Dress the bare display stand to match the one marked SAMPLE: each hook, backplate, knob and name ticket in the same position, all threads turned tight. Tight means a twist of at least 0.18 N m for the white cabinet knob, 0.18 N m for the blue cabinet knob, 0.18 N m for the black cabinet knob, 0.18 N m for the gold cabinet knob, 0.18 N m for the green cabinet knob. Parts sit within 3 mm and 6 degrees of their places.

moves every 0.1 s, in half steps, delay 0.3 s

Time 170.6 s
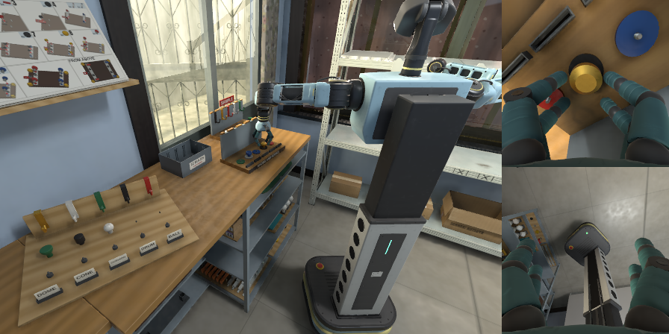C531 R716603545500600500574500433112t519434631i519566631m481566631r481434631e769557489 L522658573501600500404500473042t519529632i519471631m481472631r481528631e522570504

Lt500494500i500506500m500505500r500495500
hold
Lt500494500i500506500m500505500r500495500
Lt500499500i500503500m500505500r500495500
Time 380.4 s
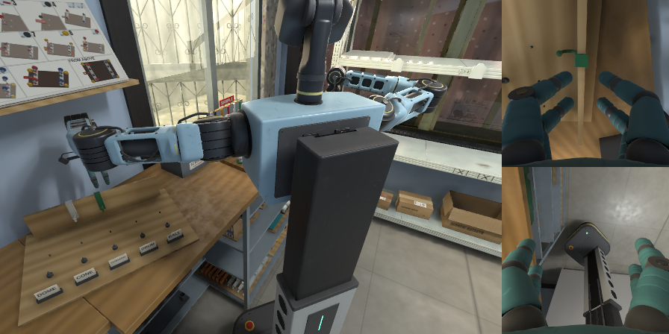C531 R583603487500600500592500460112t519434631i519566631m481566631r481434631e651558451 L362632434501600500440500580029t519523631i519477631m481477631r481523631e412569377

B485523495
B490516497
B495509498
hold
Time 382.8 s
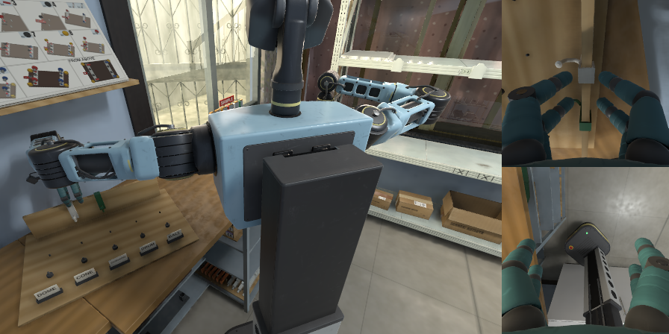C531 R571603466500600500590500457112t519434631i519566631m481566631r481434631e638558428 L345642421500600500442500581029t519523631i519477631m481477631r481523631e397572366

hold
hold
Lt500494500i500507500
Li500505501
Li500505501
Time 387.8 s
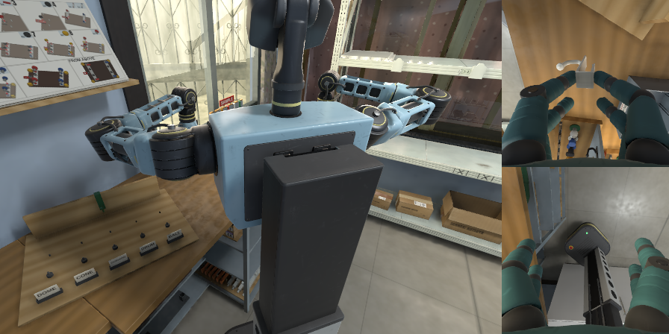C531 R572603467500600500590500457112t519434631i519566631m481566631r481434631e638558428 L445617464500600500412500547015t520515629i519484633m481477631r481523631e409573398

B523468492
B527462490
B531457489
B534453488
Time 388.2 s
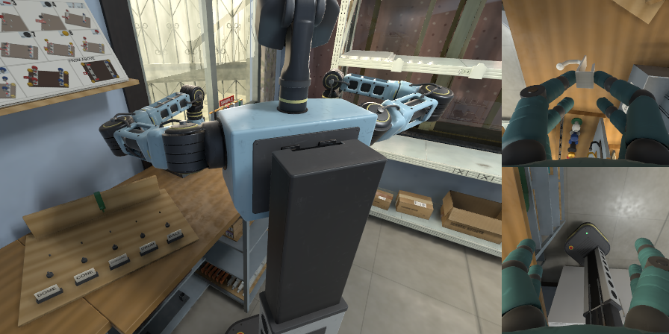C531 R579603474500600500590500456112t519434631i519566631m481566631r481434631e643558434 L453617474501600500413501549015t520515629i519484633m481477631r481523631e415573407

B536449487
B538446486
B540444485
B541443485
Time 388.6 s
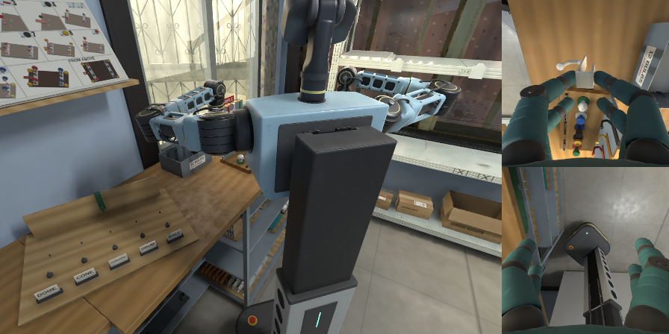C531 R598603492500600500588500453112t519434631i519566631m481566631r481434631e659558448 L471617496500600500414500552015t520515629i519484633m481477631r481523631e430573428

B540444485
B539445486
B538447487
B536450487
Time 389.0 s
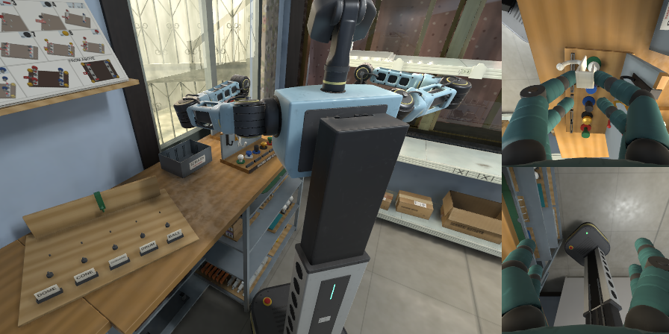C531 R622603513500600500586500449112t519434631i519566631m481566631r481434631e681558466 L496617522500600500417500555015t520515629i519484633m481477631r481523631e451573456

B532454488
B529459489
B525465491
B521471493
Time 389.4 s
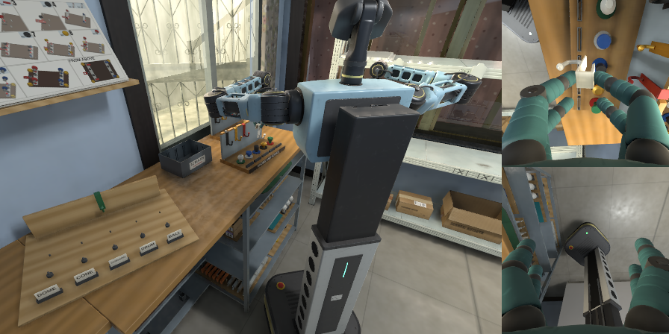C531 R645604531500600500584500445112t519434631i519566631m481566631r481434631e703558482 L520617546500600500419500559015t520515629i519484633m481477631r481523631e472573482

B516478494
B511485496
B505493498
hold
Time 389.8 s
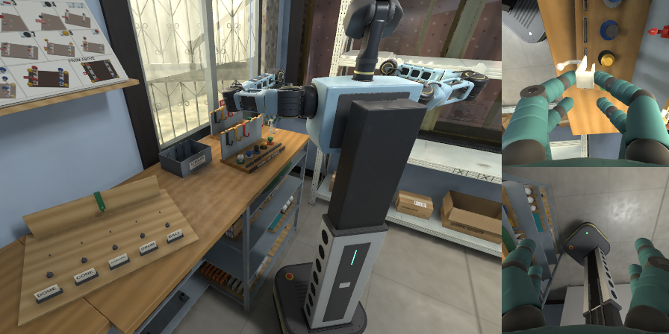C531 R660604542500600500582500443112t519434631i519566631m481566631r481434631e718558492 L535617560500600500421500561015t520515629i519484633m481477631r481523631e487573498

hold
hold
hold
hold
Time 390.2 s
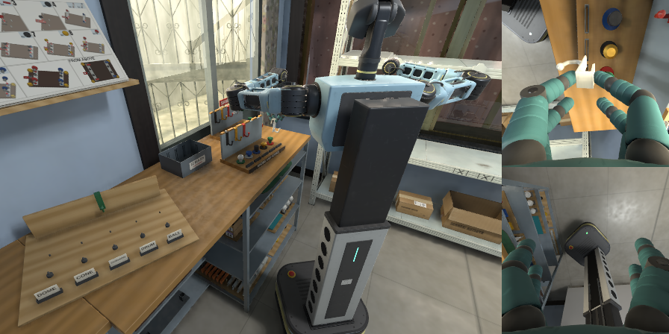C531 R663603543500600500582500443112t519434631i519566631m481566631r481434631e722558495 L538617562500600500421500561015t520515629i519484633m481477631r481523631e491573503

hold
hold
hold
L483498506
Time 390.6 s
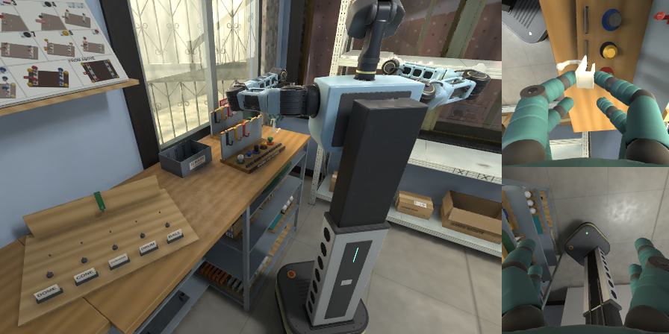C531 R663604544500600500582500443112t519434631i519566631m481566631r481434631e721558495 L538617563500600500421500561015t520515629i519484633m481477631r481523631e491573503

L468500522
L446500542500502500500
L430500555
L417500563502504501500
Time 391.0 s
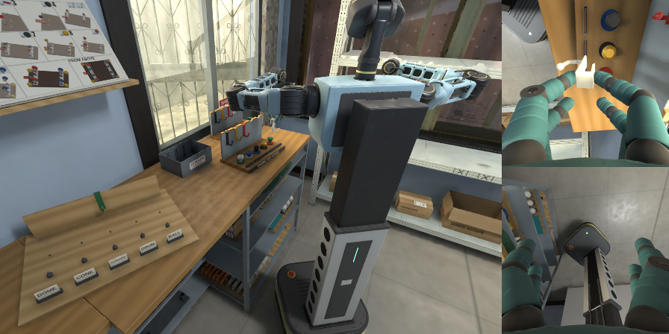C531 R663603543500600500582500443112t519434631i519566631m481566631r481434631e722558495 L536617563500600500421500561015t520515629i519484633m481477631r481523631e491573503

L410500564502504501500
L410498564
L415498562502502501500
L429498552
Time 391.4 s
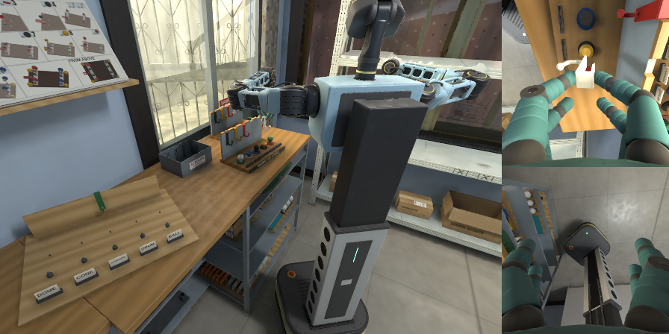C531 R663603544500600500582500443112t519434631i519566631m481566631r481434631e721558495 L524617574501600499422501563015t520515629i519484633m481477631r481523631e492572504

L447498540503502503500
L469500520
L486498508
hold
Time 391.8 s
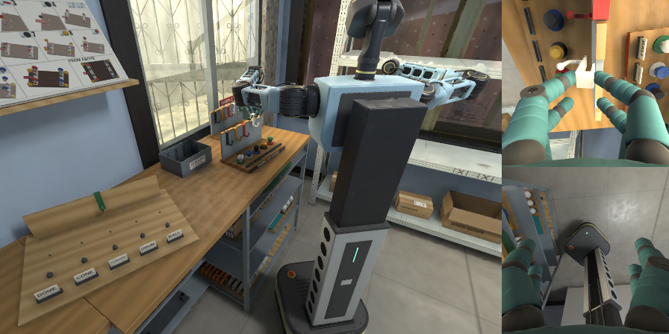C531 R663603544500600500582500443112t519434631i519566631m481566631r481434631e722558495 L509617584501600499423502564015t520515629i519484633m481477631r481523631e497570509

hold
hold
hold
hold
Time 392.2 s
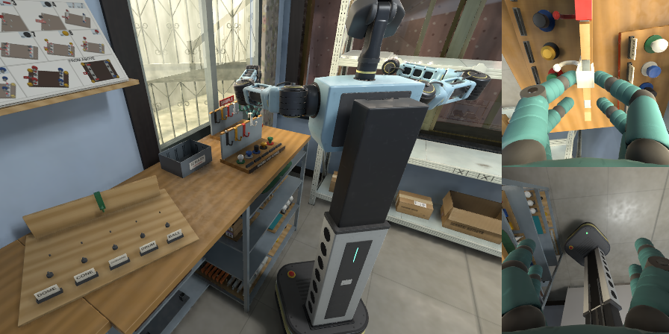C531 R663603543500600500582500443112t519434631i519566631m481566631r481434631e722558495 L507617586500600500423500564015t520516629i519484633m481477631r481523631e499569510

L497500497
hold
hold
hold
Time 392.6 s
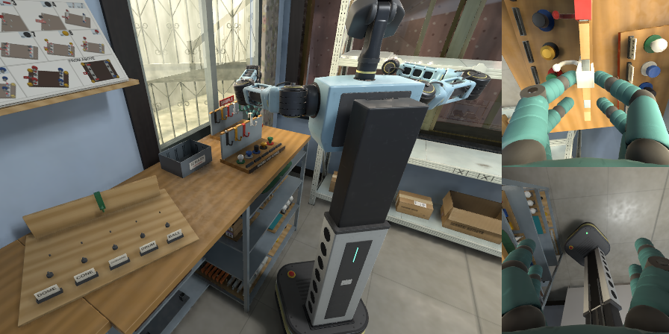C531 R663603544500600500582500443112t519434631i519566631m481566631r481434631e722558495 L507617587500600500423500564015t520516629i519484633m481477631r481523631e499569510

L501512498
L500524500
L500534500
L501538498
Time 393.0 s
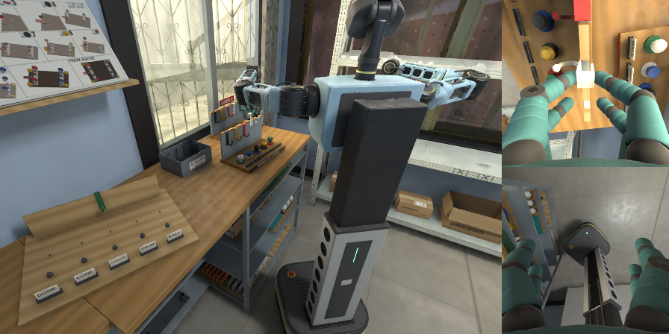C531 R663603543500600500582500443112t519434631i519566631m481566631r481434631e722558495 L507617587500600500423500564015t520516629i519484633m481477631r481523631e499569510

L499540497
L499536497
L499524497
hold
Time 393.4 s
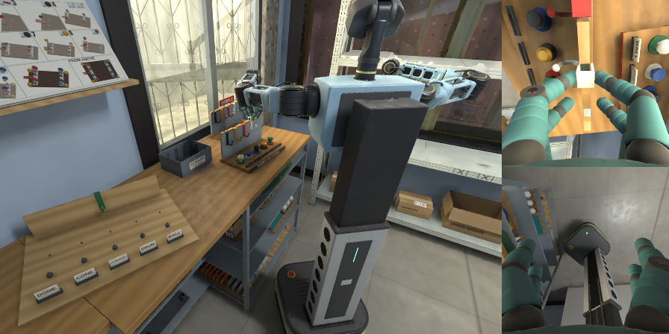C531 R663603544500600500582500443112t519434631i519566631m481566631r481434631e722558495 L507624587500600500423500564015t520516629i519484633m481477631r481523631e499571510

hold
hold
Lt499501502i500507498
L499496497t500500501i500502499
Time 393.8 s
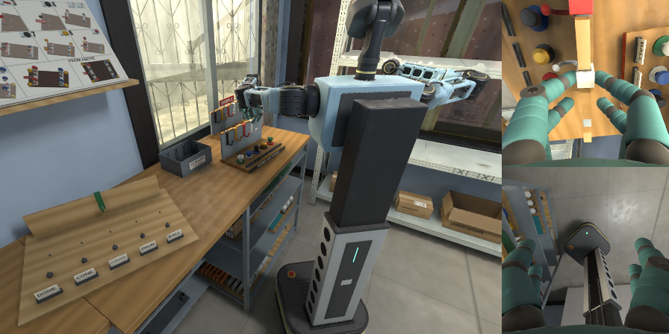C531 R663603544500600500582500443112t519434631i519566631m481566631r481434631e721558495 L507628587500600500423500564015t520516629i519484633m481477631r481523631e499573510

L499482497t500500499i500499500m500499500r500501500
L499464497t500502499i500496500m500496500r500504500
L500440496t500502499m500499500r500501500
L500422496m500501500r500499500
L500410496t500502500i500493499
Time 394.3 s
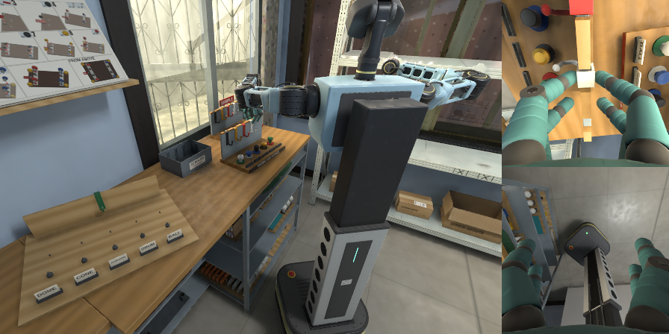C531 R663603544500600500582500443112t519434631i519566631m481566631r481434631e722558495 L507627587500600500423500564017t520517631i519483633m481477631r481523631e499573510

L500410496t499502501i500494498
L501424496t499503501i500497498
L501442498
L501466498
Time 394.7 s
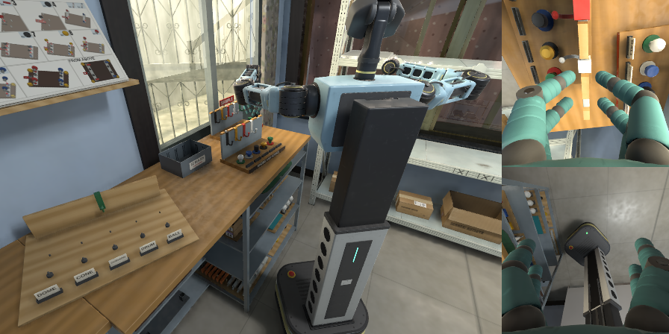C531 R663603543500600500582500443112t519434631i519566631m481566631r481434631e722558495 L507614587500600501423500564023t520519630i519480633m481477631r481524631e499568510

hold
Li500501500
hold
hold
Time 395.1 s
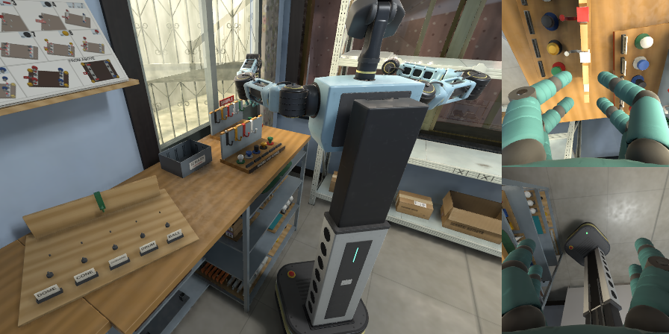C531 R663603544500600500582500443112t519434631i519566631m481566631r481434631e722558495 L507603587500600500423500564029t519522631i519477631m481477631r481523631e500563511

hold
L500500496
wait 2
L482506485501504498500
L461512473501508498500
L433526458500516500500
L410538445500522500500
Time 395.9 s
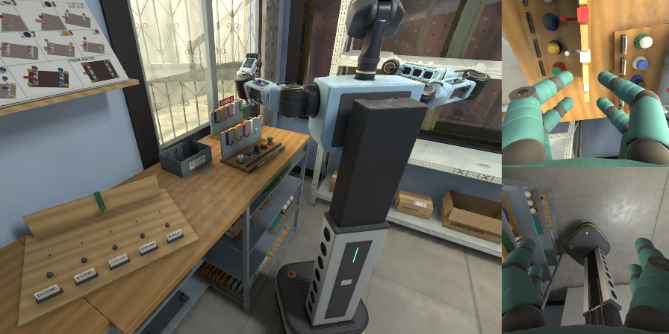C531 R663603544500600500582500443112t519434631i519566631m481566631r481434631e722558495 L507603587500600500423500564028t519522631i519478631m481477631r481523631e500562511

L392550434500526500500
L384556428500528500500
L380558427500528500500
L379558424498528499500
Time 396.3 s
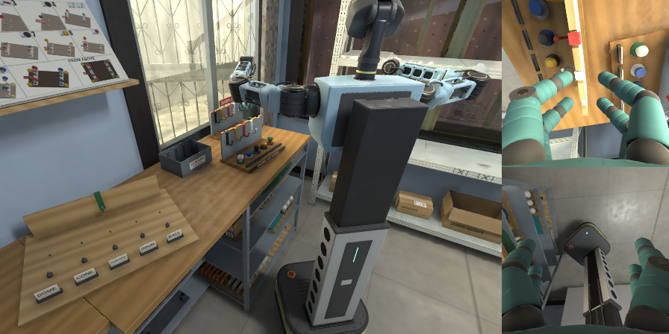C531 R663603544500600500582500443112t519434631i519566631m481566631r481434631e722558495 L497607581500600500429500571028t519522631i519478631m481477631r481523631e492565505

L379558424498530499500
L381556425500530500500
L388554430500528500500
L396550435499524502500
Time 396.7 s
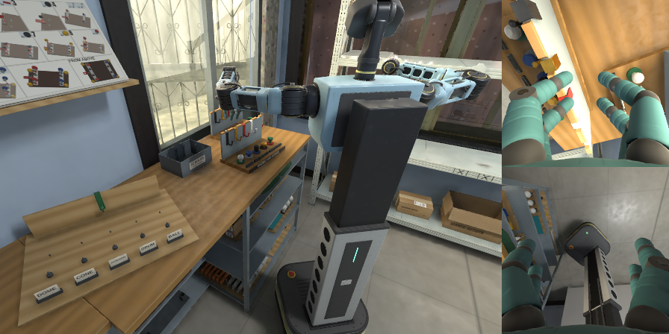C531 R663603543500600500582500443112t519434631i519566631m481566631r481434631e722558495 L475618568501600500443500582028t519522631i519478631m481477631r481523631e481569491

L415540447499520502500
L438528460501516503500
L466514477
L487506489
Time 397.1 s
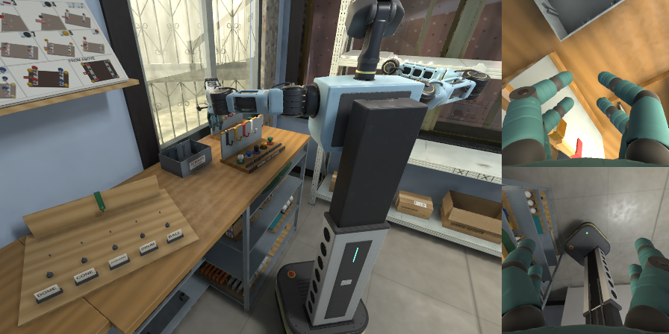C531 R663603543500600500582500443112t519434631i519566631m481566631r481434631e722558495 L455628555501600500458501591028t519522631i519478631m481477631r481523631e477571482

hold
hold
L503498499500500500500
hold
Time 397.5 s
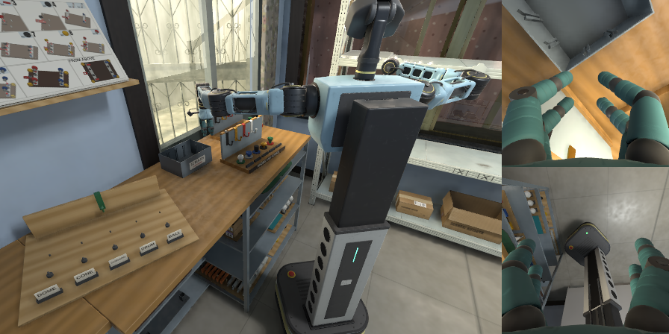C531 R662603543500600500582500443112t519434631i519566631m481566631r481434631e721558495 L446632550501600500465500594028t519522631i519478631m481477631r481523631e476572480

hold
B497504502
B492511505
B485519509
L493500491 B479527513
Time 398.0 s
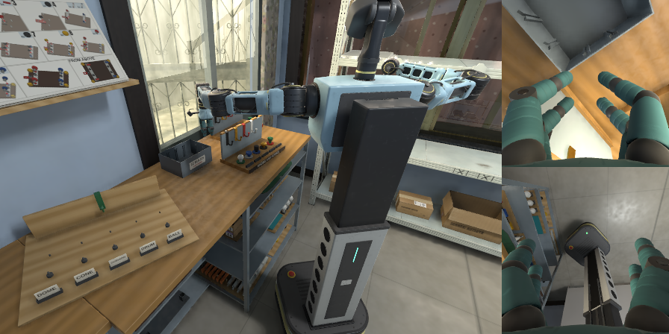C531 R662603544500600500582500443112t519434631i519566631m481566631r481434631e721558495 L446632550501600500465500594028t519522631i519478631m481477631r481523631e476572480

B474534516
B470540519
B466545521
B463549523
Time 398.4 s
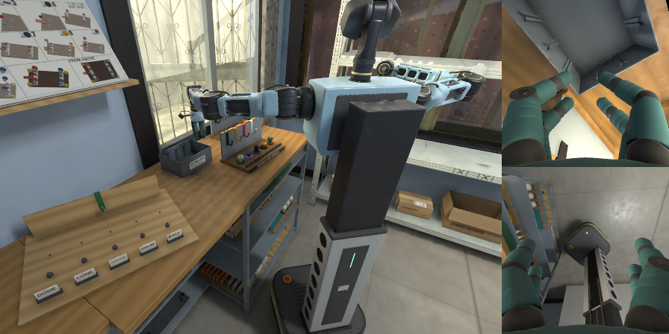C531 R652604537499600500584500445112t519434631i519566631m481566631r481434631e714558491 L435632537500600500462500592028t519522631i519478631m481477631r481523631e468571469

B460551525
B458553526
B458554526
B459553526
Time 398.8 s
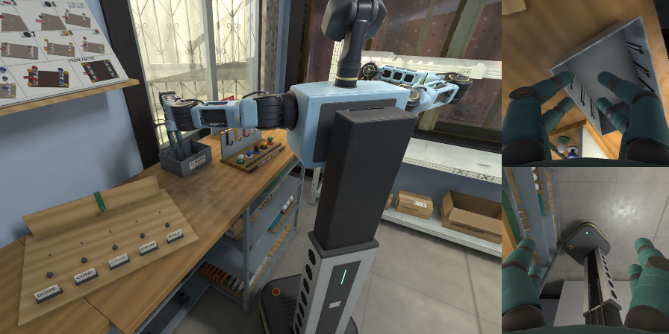C531 R628603522500600500587500451112t519434631i519566631m481566631r481434631e694558481 L412632508501600500456500590028t519522631i519478631m481477631r481523631e451572444

B460551525
B463548523
B466544521
B470539519
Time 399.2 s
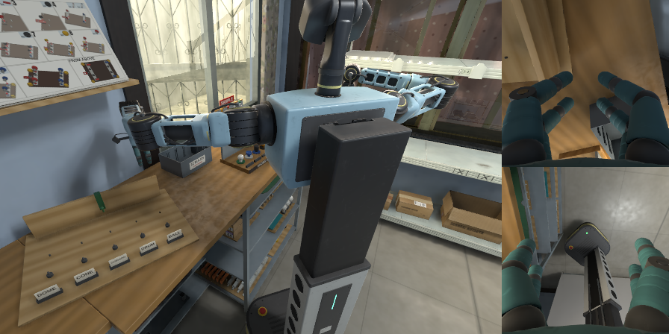C531 R601603502500600500591500458112t519434631i519566631m481566631r481434631e671558466 L387632470501600500449500586028t519522631i519478631m481477631r481523631e431572411

B475533516
B480526512
B486518509
B492510505
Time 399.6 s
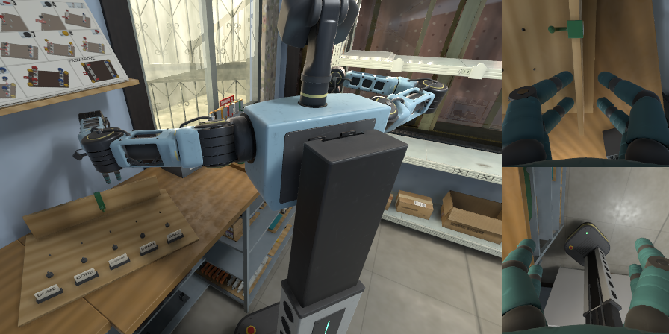C531 R582603485500600500593500464112t519434631i519566631m481566631r481434631e652558453 L370632440501600500443500582028t519522631i519478631m481477631r481523631e417572382

hold
hold
hold
hold
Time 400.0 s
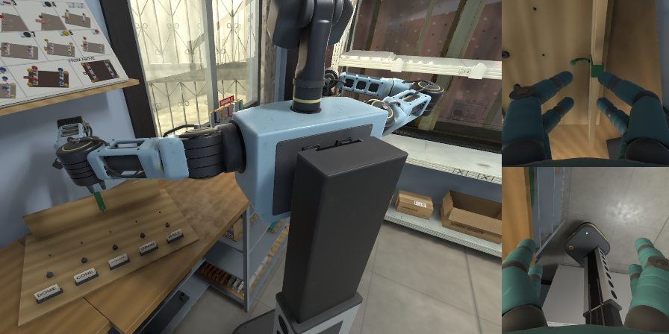C531 R575603478500600500594500466112t519434631i519566631m481566631r481434631e645558447 L364632429501600500442500581028t519522631i519478631m481477631r481523631e412572369

hold
hold
hold
hold
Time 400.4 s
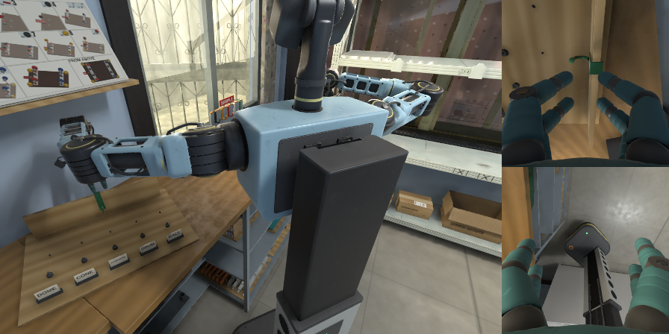C531 R576604479500600500594500466112t519434631i519566631m481566631r481434631e645558447 L365632430501600500442500581028t519522631i519478631m481477631r481523631e412572369

hold
hold
hold
hold
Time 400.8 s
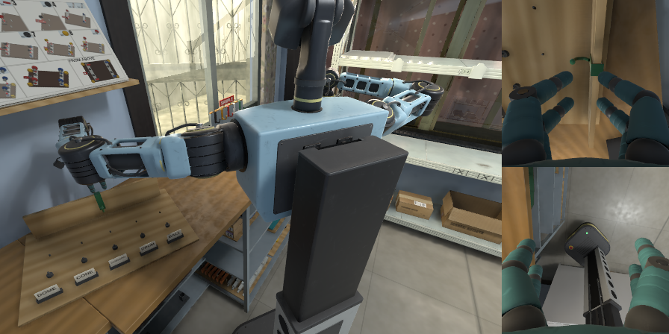C531 R575603478500600500594500466112t519434631i519566631m481566631r481434631e645558447 L365632429501600500442500581028t519522631i519478631m481477631r481523631e412572369

L499512508
L497526518
L496546522499502502500
L497556518
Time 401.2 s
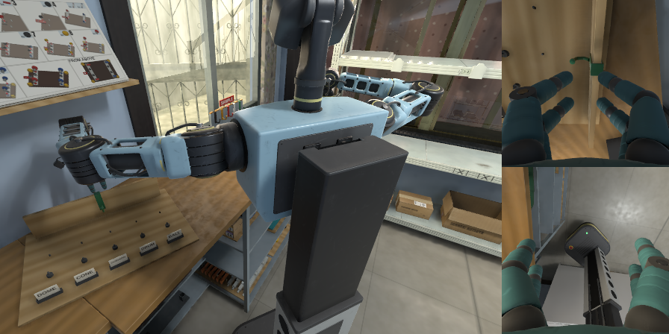C531 R575603478500600500594500466112t519434631i519566631m481566631r481434631e645558447 L364632429501600500442500581028t519522631i519478631m481477631r481523631e412572369

L498552510
L500540504
L502522501
hold
